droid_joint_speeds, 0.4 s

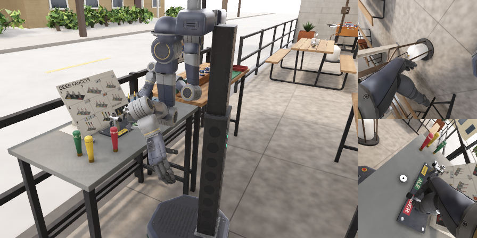R joints 86 -14 -68 108 20 -106 -92, 328 -144 86, -2 -8 -100, 20 98 -8, 0, tips 16 36 124, 16 58 125, 7 45 62, -10 43 56, -22 42 51. L joints -2 2 92 114 -32 -100 -28, -29 463 138, -58 -43 -69, 5 -87 50, 96, tips 15 12 123, 21 -106 124, 4 -106 125, -13 -107 122, -28 -104 102. Torso joints 735. Base. Camera -269 1202 682, 26 -87 -42, -96 -30 3

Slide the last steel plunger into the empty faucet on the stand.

[-0.03, 0.04, 0.00, -0.01, 0.04, 0.01, 0.04, 0.99, 0.000, 0.000, 0.000, 0.000, 0.000, 0.000, 0.000, 0.000, 0.000, 0.000, 0.000, 0.000, 0.000, 0.000, 0.000, 0.04, -0.04, -0.06, 0.00, 0.03, -0.02, 0.03, 0.00, 0.000, 0.000, 0.000, 0.000, 0.000, 0.000, 0.000, 0.000, 0.000, 0.000, 0.000, 0.000, 0.000, 0.000, 0.000, -0.001, 0.000, 0.000, 0.000]
